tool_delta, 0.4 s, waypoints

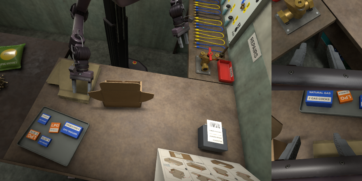R -273 744 398, -10 75 -65, -99 0 16, 71. L 341 723 755, 40 79 -47, -76 0 -65, 44. Base. Camera 857, 3 87 48, 100 -3 0

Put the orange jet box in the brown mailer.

R556606582494499507497 L500501499500500500500 B500500500
